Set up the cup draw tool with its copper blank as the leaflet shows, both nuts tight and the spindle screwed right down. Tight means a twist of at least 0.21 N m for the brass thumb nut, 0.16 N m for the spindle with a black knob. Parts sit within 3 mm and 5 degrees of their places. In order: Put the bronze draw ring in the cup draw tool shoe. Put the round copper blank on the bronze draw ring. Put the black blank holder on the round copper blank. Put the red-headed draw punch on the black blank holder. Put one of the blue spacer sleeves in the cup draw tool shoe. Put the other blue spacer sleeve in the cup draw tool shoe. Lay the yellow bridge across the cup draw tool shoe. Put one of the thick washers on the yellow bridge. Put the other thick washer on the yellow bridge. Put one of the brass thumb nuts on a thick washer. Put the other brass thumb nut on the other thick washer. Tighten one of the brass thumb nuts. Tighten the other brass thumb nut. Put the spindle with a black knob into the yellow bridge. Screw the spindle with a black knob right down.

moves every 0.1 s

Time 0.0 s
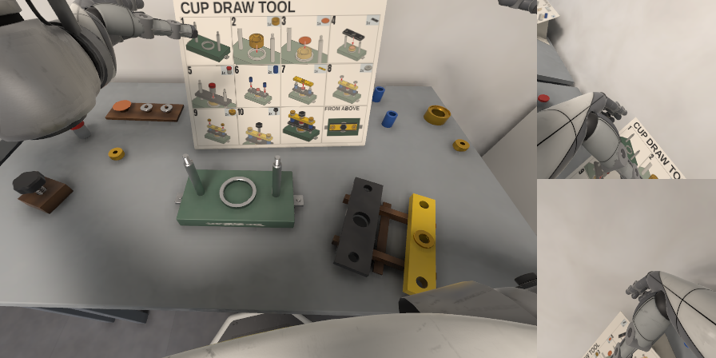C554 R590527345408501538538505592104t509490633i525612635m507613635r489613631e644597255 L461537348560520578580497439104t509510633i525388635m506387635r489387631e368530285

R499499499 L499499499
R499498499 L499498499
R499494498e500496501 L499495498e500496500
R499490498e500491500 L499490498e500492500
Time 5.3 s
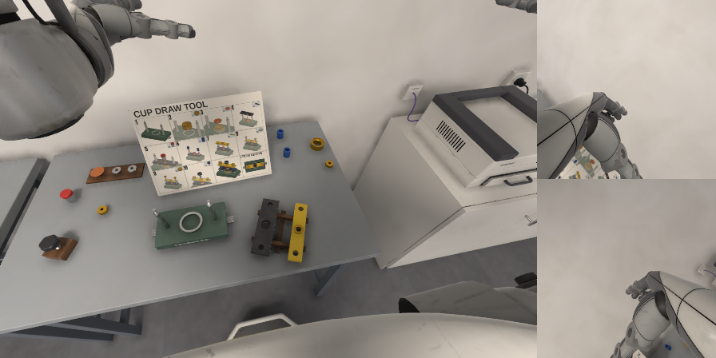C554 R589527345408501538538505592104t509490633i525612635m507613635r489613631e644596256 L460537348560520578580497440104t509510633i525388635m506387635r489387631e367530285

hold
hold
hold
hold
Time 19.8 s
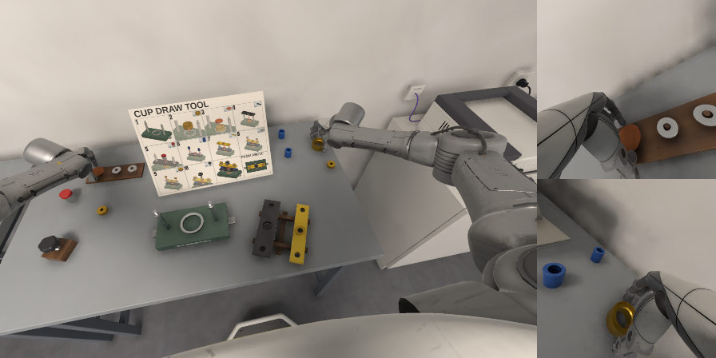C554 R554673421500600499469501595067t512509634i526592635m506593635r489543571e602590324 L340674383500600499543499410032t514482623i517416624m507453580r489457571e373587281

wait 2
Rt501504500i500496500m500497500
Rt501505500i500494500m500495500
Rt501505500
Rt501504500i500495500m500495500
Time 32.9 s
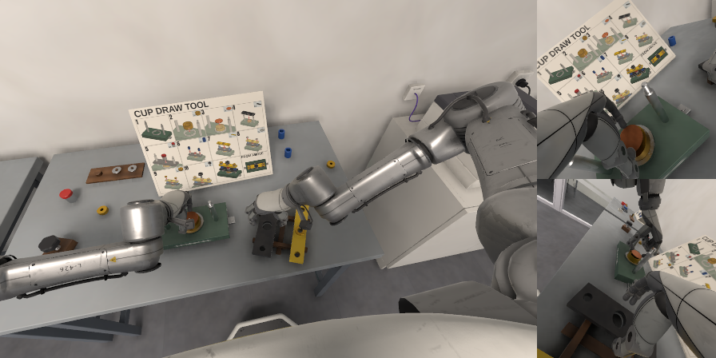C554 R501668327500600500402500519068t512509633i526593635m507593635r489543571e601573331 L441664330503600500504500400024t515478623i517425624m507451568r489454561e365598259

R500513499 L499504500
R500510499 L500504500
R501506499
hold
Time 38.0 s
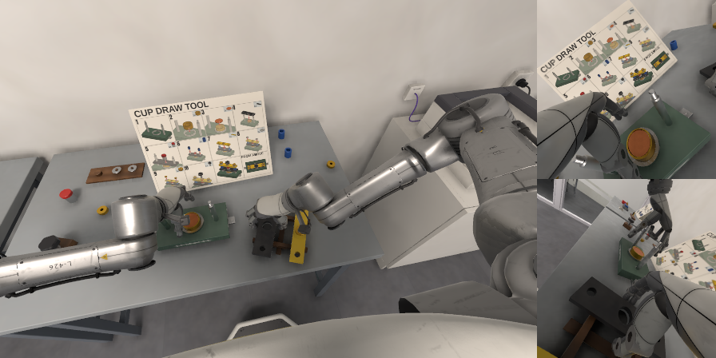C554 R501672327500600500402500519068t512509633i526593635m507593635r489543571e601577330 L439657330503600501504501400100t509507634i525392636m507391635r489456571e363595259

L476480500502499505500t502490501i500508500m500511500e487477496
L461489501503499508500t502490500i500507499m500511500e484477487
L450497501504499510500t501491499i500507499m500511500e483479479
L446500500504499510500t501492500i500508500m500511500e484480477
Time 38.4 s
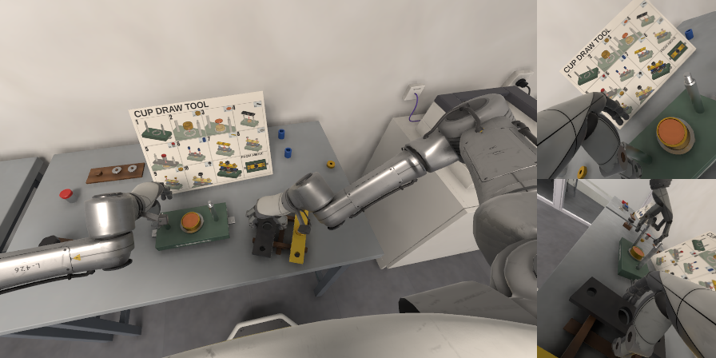C554 R501672327500600500402500519068t512509633i526593635m507593635r489543571e601577330 L421653331491599505505506400074t511494634i525403635m507406635r489456571e357586254

L446500501504499510500t501491500i501509500m500510500e486480478
L447500501504499510500t502490500i501510500m500505500e488481479
L447499501505499510500t501492500i500509500m500505500e491483480
L447499501505499510500t500497500i499502500m500505500e492485481
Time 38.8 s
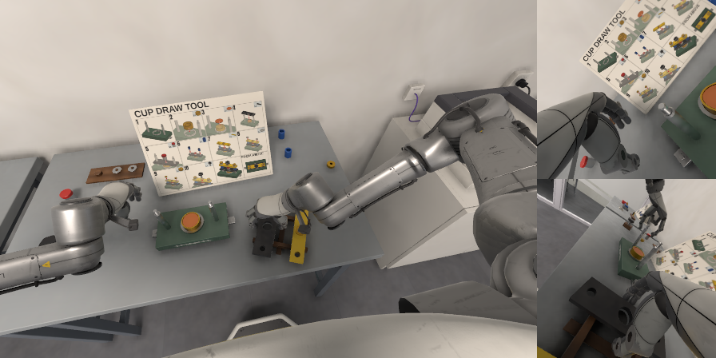C554 R501672327500600500402500519068t512509633i526593635m507593635r489543571e601577330 L398653332477597511505512401053t513483634i526414636m507414635r489456571e351577244

L447500501505498511500t501482497i499508499m500513497r500500498e493487483
L447500502505498511500t500499500i500502500m500501500r500501500
L447499503503499510500r500500501
L447499506502499508500
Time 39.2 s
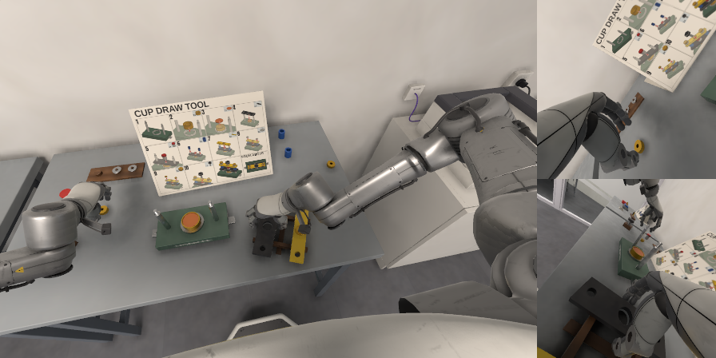C554 R501672328500600500402500519068t512509633i526593635m507593635r489543571e601577330 L375653334463592515504518402048t513481634i525417636m507417635r489457571e349572237

L448499512500499506500
L450500517498499505500
L452498523496499503500e501492516
L454498527494499501500e502490523
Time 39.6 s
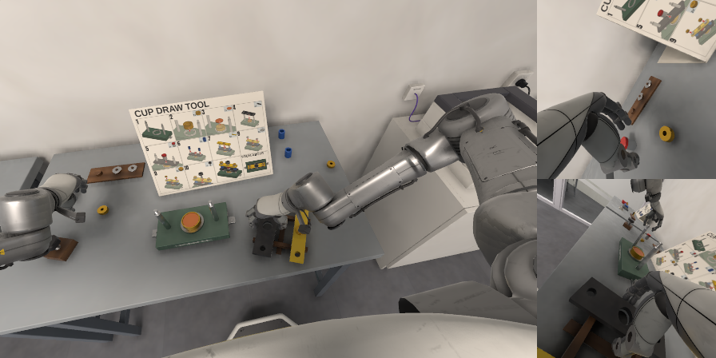C554 R501672328500600500402500519068t512509633i526593635m507593635r489543571e601577331 L353654342458590511505514401050t513482634i525417636m507417635r489456572e348568238

L454497530492499501500
L455498530492499500500
L459500527493499500500
L467505522494499500500
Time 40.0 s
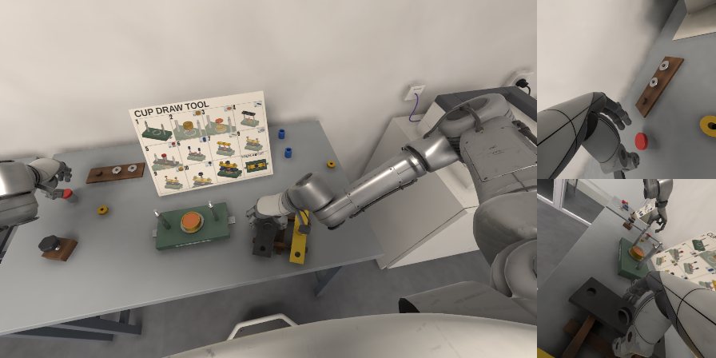C554 R501672327500600500402500519068t512509633i526593635m507593635r489543571e601577330 L337654352459591501506504400050t513482634i525417636m507417635r489456572e350565249

L479509515
L491511506499500501500
L500510500
L502505498500500500500
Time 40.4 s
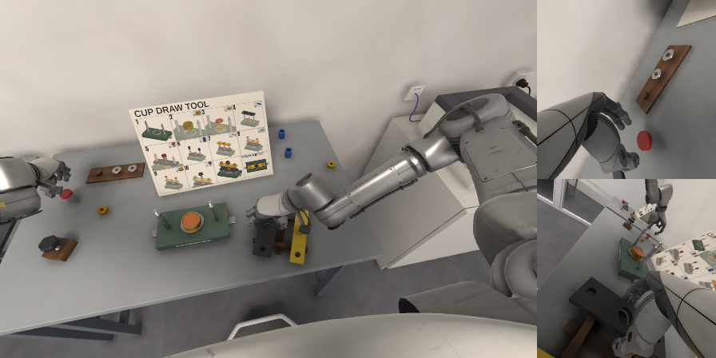C554 R501672327500600500402500519068t512509633i526593635m507593635r489543571e602577330 L331659356458591498506500400050t513482634i525417636m507417635r489456572e352568255

hold
hold
hold
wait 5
L502497499
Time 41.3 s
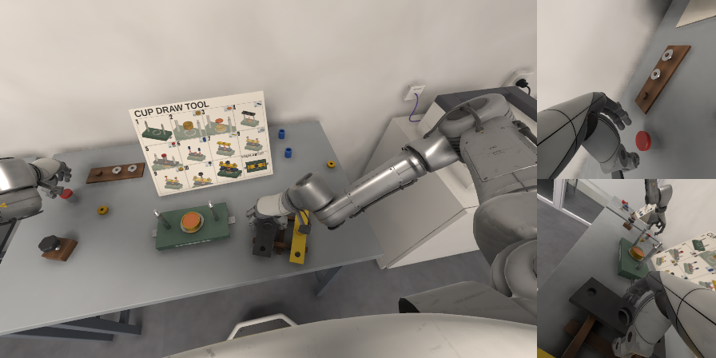C554 R501672327500600500402500519068t512509633i526593635m507593635r489543571e601577330 L331659356459591498507500400050t513482634i525417636m507417635r489456572e353568255

hold
hold
hold
Rt501504500i500497500m500497500 L499510499
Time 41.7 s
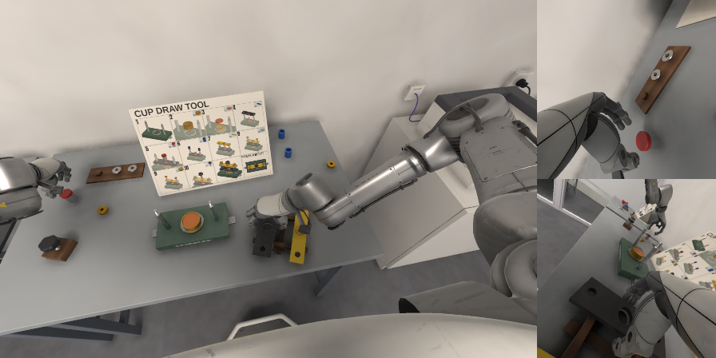C554 R501672327500600500402500519068t512509633i526593635m507593635r489543571e601577330 L331659356459591498507500400050t513482634i525417636m507417635r489456572e352568255

Rt501506500i500495500m500495500 L497520499
Rt501506500i500495500m500495500 L498523499
Rt501505501i500495500m500495500 L500516499
Rt501504501i500495500m500495500 L501509498500500501500
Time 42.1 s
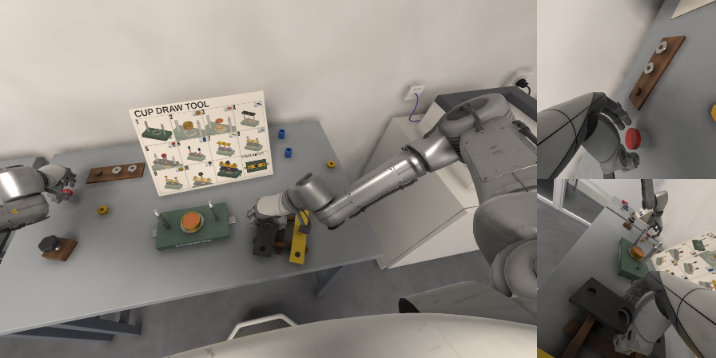C554 R501672327500600500402500519056t513515634i526587635m507587635r489543571e602577330 L330667356459591497507500400050t513482634i525417636m507417635r489456572e354575256

Rt501504500i500495500m500495500
Rt500500499i500499500m499500500
Rt501517497i499492499m500492498r500500499
Rt503534492i498483497m500484496r500500497
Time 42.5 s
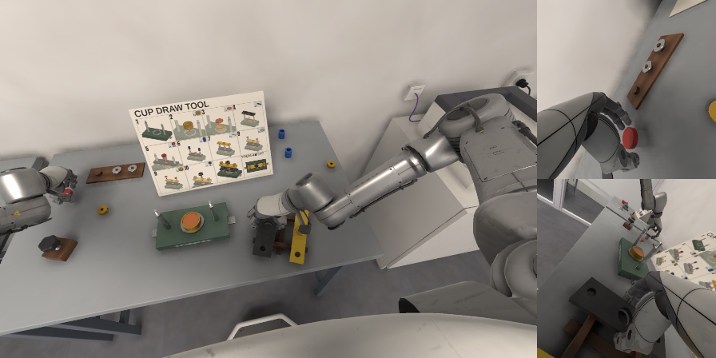C554 R501672327500600500402500519052t513517634i526585636m507585635r489543571e601577330 L330668356458591497507500400050t513482634i525417636m507417635r489456572e355576256

Rt505545485i498476495m499478493
Rt504544485m499478493r500500497
Rt505546484i498474494m499476492r500500497
Rt505545484r500500497
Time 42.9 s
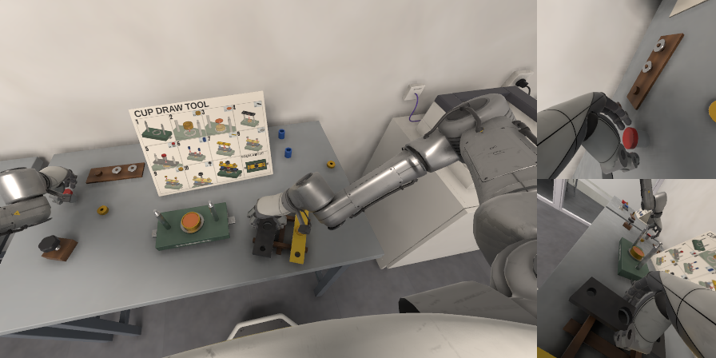C554 R501672327500600500402500519049t513519634i526584635m507584635r489543566e601577330 L330668356458591497507500400050t513482634i525417636m507417635r489456572e355576256

R500498499t504545484r500500497
R500489499t505545484r500501497
R499479499500501500500t505546484r500501497
R491468500500505500500t505546483i497475494e493479509
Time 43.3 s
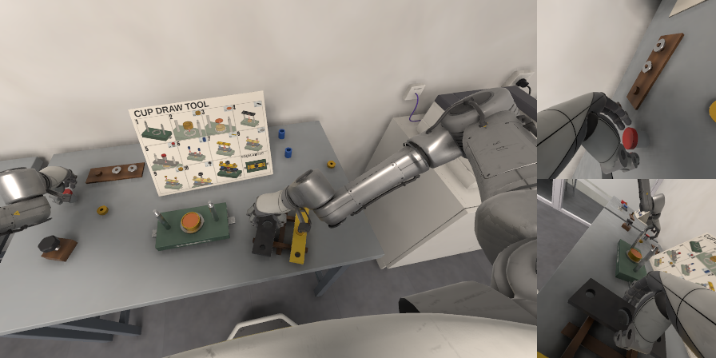C554 R501667327500600500402500521049t513518634i526583635m507584635r489544562e601574330 L330668356458591497507500400050t513482634i525417636m507417635r489456572e354576256

R482460499500510500500t505546483r500501498e488480511
R473458499501515500500t505546483e480488512
R468461499500518500500t504546483r500501499e474496512
R466463500500519500500t504546483r500502499e468496514
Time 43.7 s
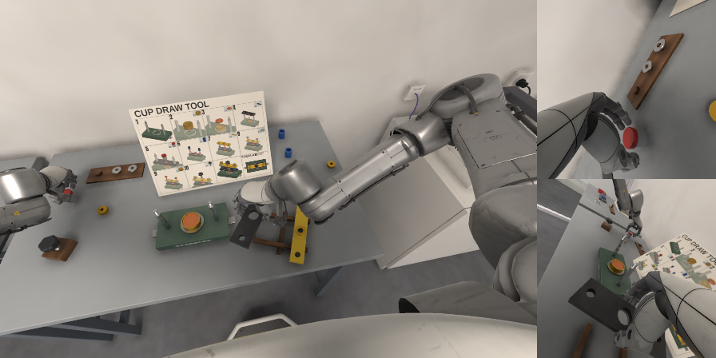C554 R491654327500600499408501539049t513518634i525584635m507584635r489545561e595570335 L330668356458591497507500400050t513482634i525417636m507417635r489456572e355576256

R466463500501519500500t504546483e463494515
R467465500501519501500t504546483e458495513
R467467500501519501500t504546483e456494512
R467472500501519500500t504546484e453497510
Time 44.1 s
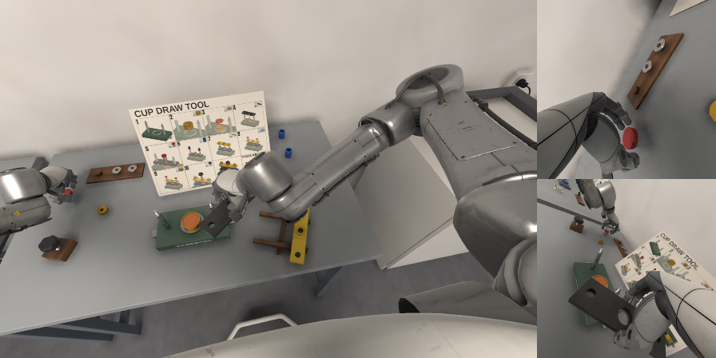C554 R475640328500600499424500565049t513518634i525584635m507584635r489547560e579569340 L330668356458591497507500400050t513482634i525417636m507417635r489456572e355576256

R466477499501520500500t504546484e450500508
R466484500501520500500t504546483e450503505
R466490500501519500500t504546483e449507501
R466493500501519500500t504546483e450508498
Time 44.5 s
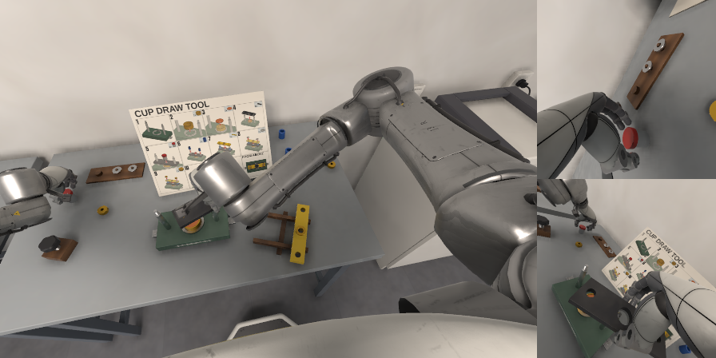C554 R463636328500600499443501582049t513518634i525584635m507584635r489547560e559571342 L330668356458591497507500400050t513482634i525417636m507417635r489456572e355576256

R467495500501519500500t504546483e450509495
R467496500501520501500t504546483e451509492
R468497499501519501500t504546483e452510489
R471500499500517500500t503546483e458509488
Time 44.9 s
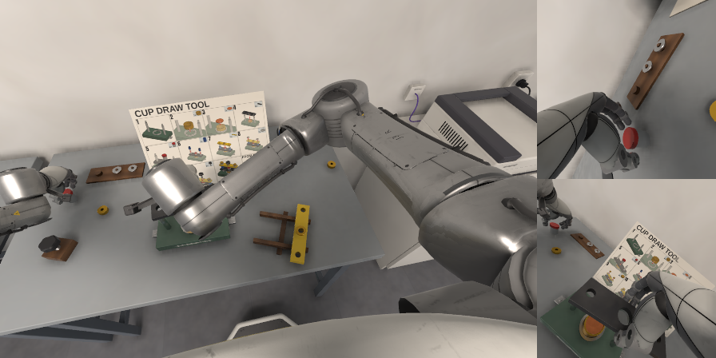C554 R447636329500600499471501596049t513518634i525584635m507584635r489547560e539575339 L330668356458591497507500400050t513482634i525417636m507417635r489456572e355575256

R477504500500514500500t503546483e466510488
R487508500501509501500t503546483e480510491
R496509499t503546483e491507495
R501505499t503546483e498504498
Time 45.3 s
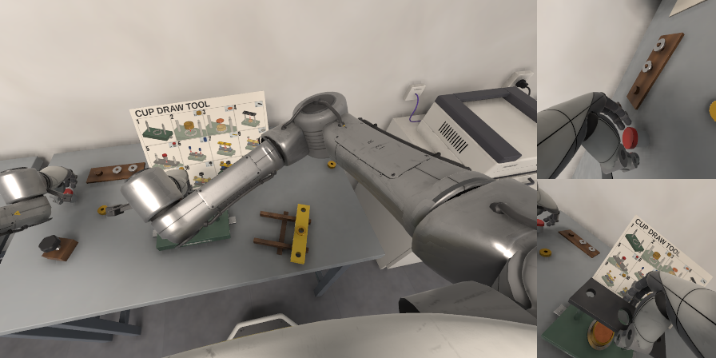C554 R442640329500600500481500598049t513518634i525584635m507584635r489547560e530579336 L331668356458591497507500400050t513482634i525417636m507417635r489456572e355575256

Rt503546483e500500500
Rt503546483
Rt503546483
Rt503546483
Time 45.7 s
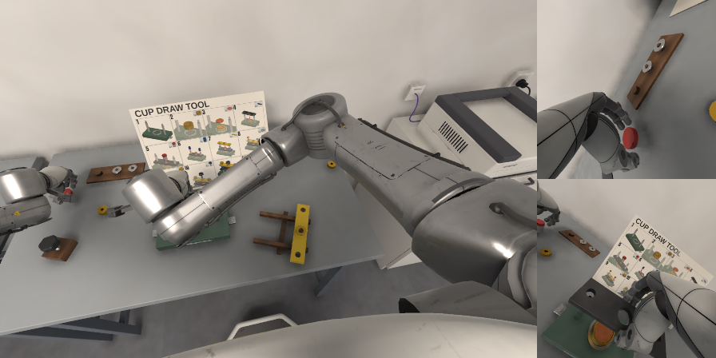C554 R442641329500600500481500598049t513518634i525584635m507584635r489547560e530579336 L330668356458591497507500400050t513482634i525417636m507417635r489456572e355575256

Rt503546483
Rt503546483
Rt503546483
Rt503546483
Rt502546483
Rt502546483
Rt502546484m500477493
R502496499t502546484
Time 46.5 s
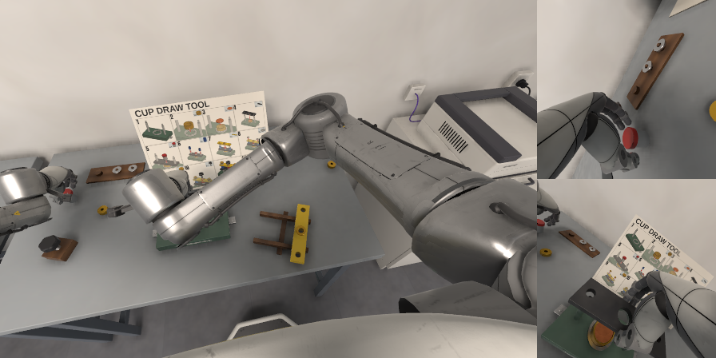C554 R442641329500600500481500598049t513518634i525584635m507584635r489547560e530579336 L330668356458591497507500400050t513482634i525417636m507417635r489456572e355575256

Rt502546483i498476494
Rt502546483
Rt502546483
Rt502546483
Rt502546483
R502497499t502546483
R504500499499501500500t502546483
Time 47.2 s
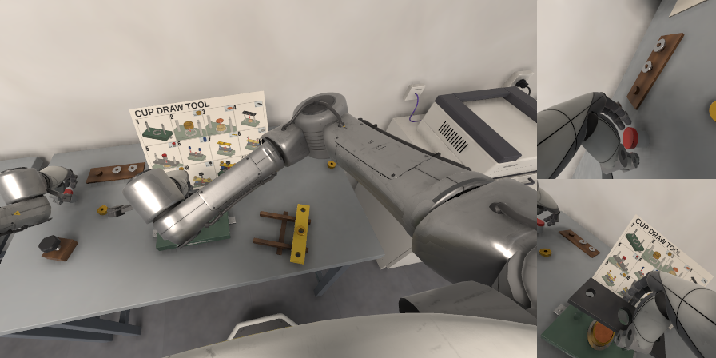C554 R442641329500600500481500598049t513518634i526584635m508584635r489547560e530579336 L330668356458591497507500400050t513482634i525417636m507417635r489456572e355575256

R504503500499502501500t502546483
R503504500t502546483
R502507499t502546483
R501511498t502546483
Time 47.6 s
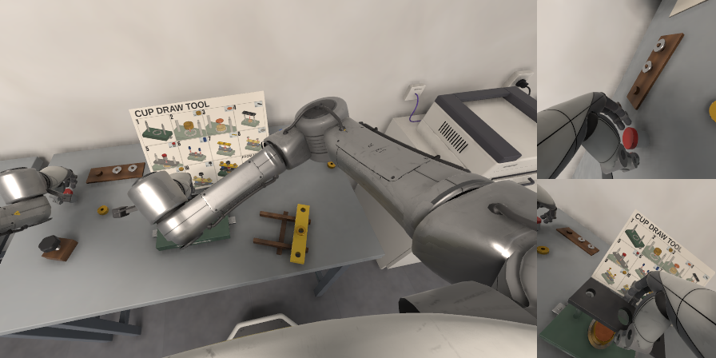C554 R443644329499600499483501599049t513518634i526584635m508584635r489547560e531582335 L330668356458591497507500400050t513482634i525417636m507417635r489456572e355575256

R501514498t502546483
R501516499t502546483e498506497
R502517499t502546483
R502517499t502546483
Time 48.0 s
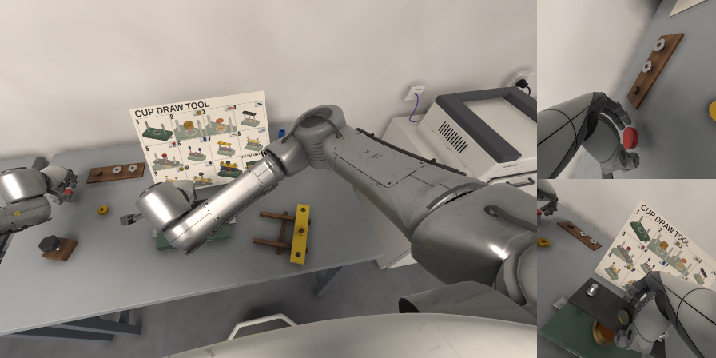C554 R443651329499600499483501599049t513518634i526584635m508584635r489547560e531585333 L330668356458591497507500400050t513482634i525417636m507417635r489456572e355575256

R502517499t502546483
R501516499t502546483
R502514499t502546483
R502508499t502546483
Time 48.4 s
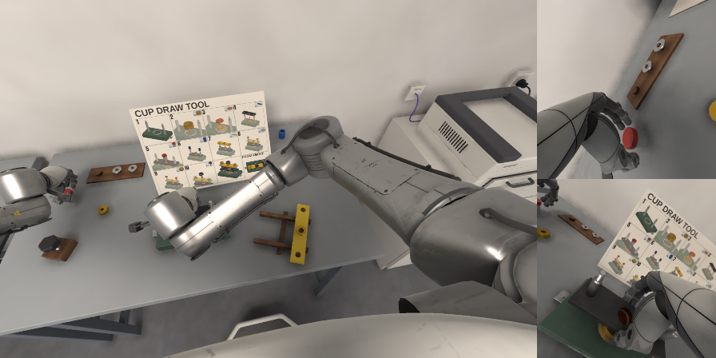C554 R443661329499600499483501599049t513518634i526584635m508584635r489547560e531590331 L330668356458591497507500400050t513482634i525417636m507417635r489456572e355575256

R501503499t502546483e498501499
R501499498t502546483i498476494e497498500
Rt502546483e498498500
Rt502546483
